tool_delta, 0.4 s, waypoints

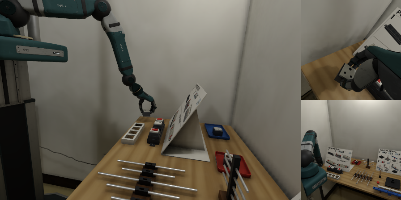R -12 279 987, -3 97 23, 99 0 16, 38, tips 15 21 124, 22 74 125, 5 74 125. Base. Camera 1115, 1 21 98, 100 -5 0

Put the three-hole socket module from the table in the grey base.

R435508450497500514485t502528492i499481495m500489497 B500500500
